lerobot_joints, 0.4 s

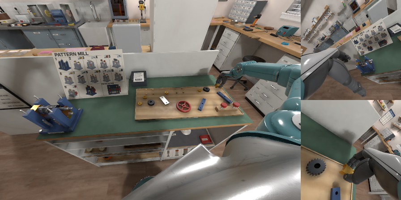R joints 82 88 -104 58 93 -30 19, 379 -768 909, 0 0 -100, 72 -69 0, 24, tips 15 27 124, 24 65 126, 7 65 125. L joints 120 48 -57 109 89 -115 59, 413 230 1322, 0 0 -100, -100 0 0, 96, tips 15 12 123, 21 -106 124, 4 -106 125. Torso joints 327. Base. Head -30 48. Camera 130 -40 1381, 58 -33 -74, -50 -87 0
{"right_j1.pos": 82.0, "right_j2.pos": 88.4, "right_j3.pos": -104.0, "right_j4.pos": 58.1, "right_j5.pos": 93.1, "right_j6.pos": -30.1, "right_j7.pos": 19.1, "right_grip.pos": 25, "right_thumb_x.pos": 14.8, "right_thumb_y.pos": 26.8, "right_thumb_z.pos": 124.2, "right_index_x.pos": 24.0, "right_index_y.pos": 65.2, "right_index_z.pos": 125.5, "right_middle_x.pos": 6.8, "right_middle_y.pos": 65.5, "right_middle_z.pos": 125.5, "left_j1.pos": 120.4, "left_j2.pos": 47.5, "left_j3.pos": -56.9, "left_j4.pos": 109.2, "left_j5.pos": 89.2, "left_j6.pos": -115.0, "left_j7.pos": 59.0, "left_grip.pos": 100, "left_thumb_x.pos": 15.2, "left_thumb_y.pos": 12.0, "left_thumb_z.pos": 123.1, "left_index_x.pos": 21.2, "left_index_y.pos": -105.7, "left_index_z.pos": 124.2, "left_middle_x.pos": 4.1, "left_middle_y.pos": -106.2, "left_middle_z.pos": 125.3, "t1.pos": 327.1, "forward.pos": 0.0, "left.pos": 0.0, "turn_left.pos": 0.0, "pan.pos": -30.0, "tilt.pos": 47.9}

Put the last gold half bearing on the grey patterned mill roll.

{"right_j1.pos": 87.9, "right_j2.pos": 92.9, "right_j3.pos": -95.4, "right_j4.pos": 63.4, "right_j5.pos": 84.0, "right_j6.pos": -42.4, "right_j7.pos": 20.0, "right_grip.pos": 9, "right_thumb_x.pos": 16.8, "right_thumb_y.pos": 46.5, "right_thumb_z.pos": 118.3, "right_index_x.pos": 22.0, "right_index_y.pos": 54.6, "right_index_z.pos": 122.5, "right_middle_x.pos": 6.2, "right_middle_y.pos": 55.8, "right_middle_z.pos": 122.0, "left_j1.pos": 120.4, "left_j2.pos": 47.5, "left_j3.pos": -56.9, "left_j4.pos": 109.2, "left_j5.pos": 89.2, "left_j6.pos": -115.0, "left_j7.pos": 59.0, "left_grip.pos": 100, "left_thumb_x.pos": 15.2, "left_thumb_y.pos": 12.0, "left_thumb_z.pos": 123.1, "left_index_x.pos": 21.2, "left_index_y.pos": -105.7, "left_index_z.pos": 124.2, "left_middle_x.pos": 4.1, "left_middle_y.pos": -106.2, "left_middle_z.pos": 125.3, "t1.pos": 327.1, "forward.pos": 0.0, "left.pos": 0.0, "turn_left.pos": 0.0, "pan.pos": -30.0, "tilt.pos": 47.9}
